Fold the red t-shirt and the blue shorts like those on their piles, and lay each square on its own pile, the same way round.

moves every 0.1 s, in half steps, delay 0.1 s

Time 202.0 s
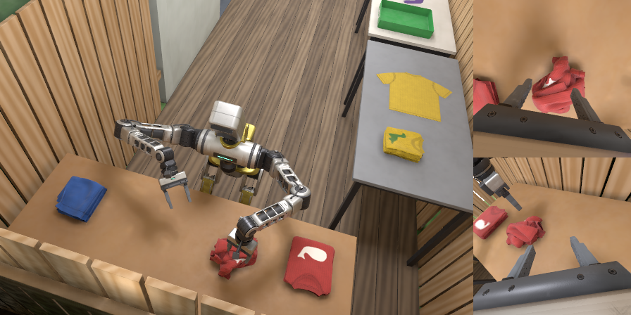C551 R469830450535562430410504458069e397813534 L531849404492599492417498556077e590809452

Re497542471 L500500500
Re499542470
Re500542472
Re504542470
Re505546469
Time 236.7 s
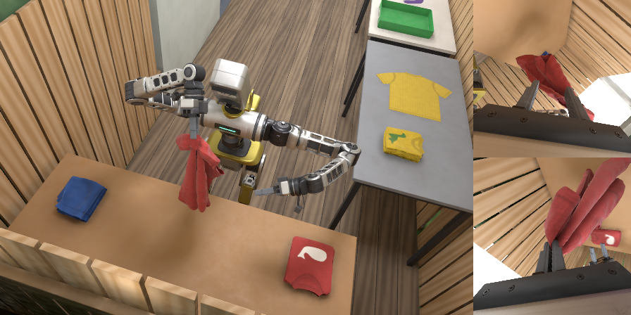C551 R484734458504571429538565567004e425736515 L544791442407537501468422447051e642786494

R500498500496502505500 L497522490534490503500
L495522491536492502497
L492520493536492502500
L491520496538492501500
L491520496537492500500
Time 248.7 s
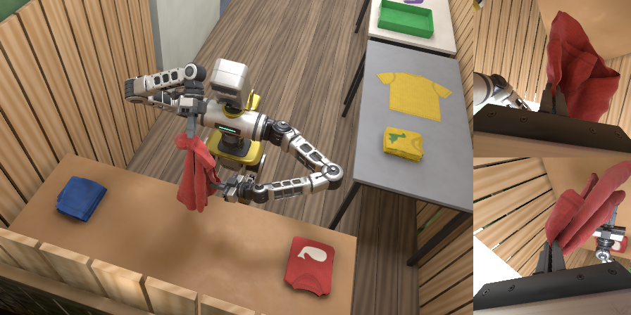C551 R480734458499570428536567565004e424736516 L502806462413536535461496408003e619778462

R475508501502500503500e485500522 L547464473486482483500
R478508501502500503500e486500520 L545464474486482483500
R478510501503500501500 L543466475485482481500
R479512500503500501500 L541466474483482482500
R479514500504500502500 L536466475484482484500e519474533
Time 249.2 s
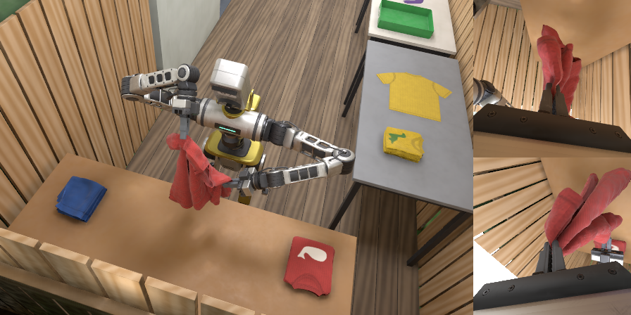C551 R475737458498571430535566566004e421737520 L514798456416552516475489404003e627771471

R479514500 L534466476486482483500
R479514500503500501500 L531466478486482483500
R479514500503500501500 L526466478483482482500
R482516501 L523466480483486482500
R482516501501500502500 L521466481482488480500
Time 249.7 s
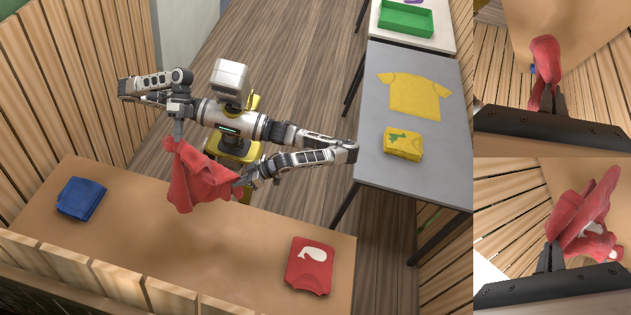C551 R469741458497573432534565568004e416740521 L523787449425566492489476404003e630763479

R481518499501500502500 L520466482480490481500
R483522498503500501500 L520466482480490481500
R484526500 L519466480480490481500
R484528500501500502500 L519468480479490480500
R484528500501500502500 L517468481479490480500e484474500
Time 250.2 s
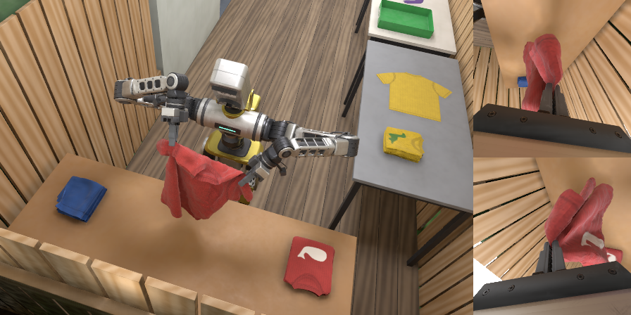C551 R465746458496574433533564569004e412744522 L528779445438574475492462408003e628757480

R484532500 L515466482480490481500e481478495
R483534498503500501500 L513468483482490480500e480478493
R485534497 L512468484480490481500e479474496
R486536499 L509468483480490481500e478474494
R487538501501498502500 L509468483480488481500e475474493
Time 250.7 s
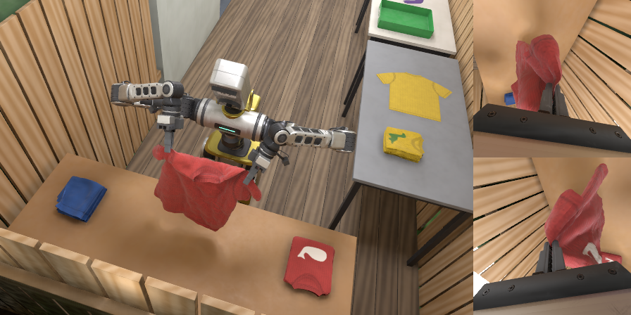C551 R460756458496575434533564570004e407750524 L532769440457578454492445417003e622749479

R487542501 L505468485480488481500
R487538498501500502500 L502470487481490483500
R493524500 L500480493489494488500
hold
L502500499
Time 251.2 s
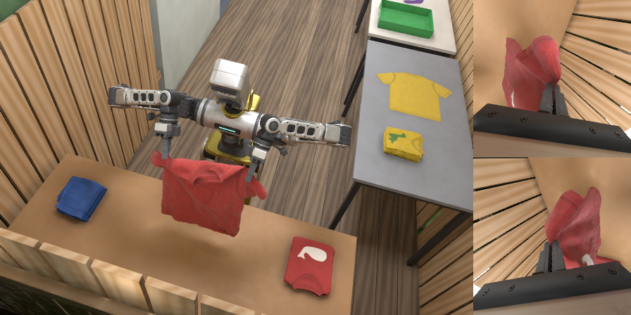C551 R458764458495575435532563571004e404754525 L532764437471576442490437423003e617743479

hold
hold
hold
hold
hold
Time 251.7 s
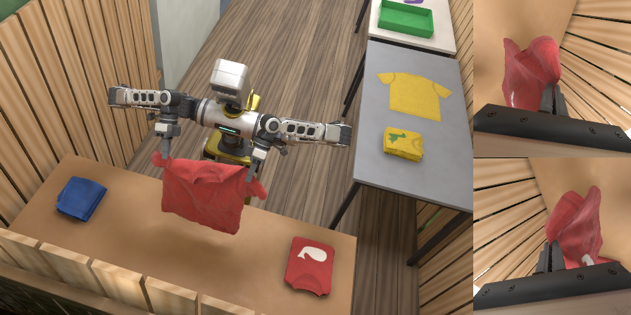C551 R458764458495576435532563571004e404754525 L532764437470576442490437423003e617743479

hold
hold
hold
hold
hold
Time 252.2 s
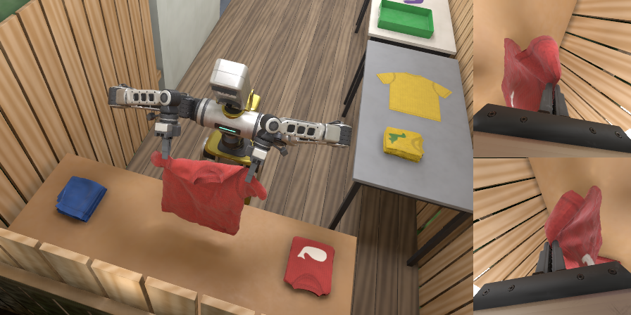C551 R458764458495576435532563571004e404754525 L532764437470576442490437423003e617743479

hold
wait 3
R496500500498500501500 L503500498497500502500
R492500502496500500500 L508500498494500501500e509514495
R490500503494502501500 L510500497494500501500e509518492
R490498503494502501500 L510502497494500501500e510516494
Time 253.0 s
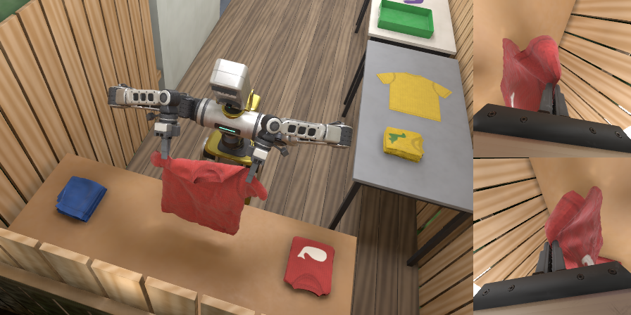C551 R457764458495574433531565569004e403755527 L533764437470574440491435425003e618745478

R489498502494500501500 L510500497494500501500e511514498
R490500503495500503500 L508500498495498503500
R490500503495502503500 L508500498495498503500
R489498502494502501500 L510500497494500501500
R492500502492502502500 L510500497494500501500
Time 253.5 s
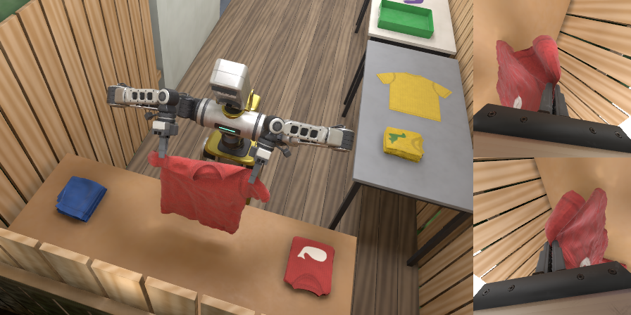C551 R454764459493570429531569566004e401757530 L536764436469570436493431428003e621748479

R490500503 L510500497494498501500
R489500502494500501500 L510500497494498501500
R491500501494500501500 L510500497494500501500
R494500501 L506500499
L504500500498500501500
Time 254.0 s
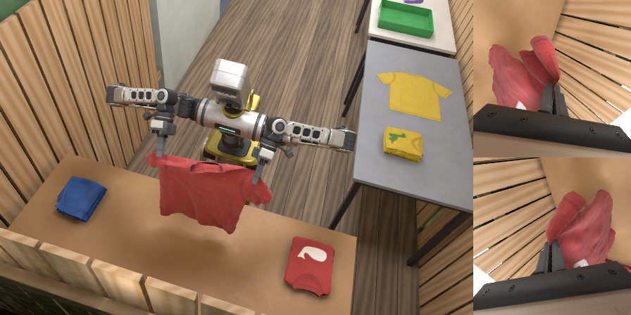C551 R452764459492566426530573562004e400759532 L538764435468566432494427432003e624751479

hold
L500500500
hold
hold
hold
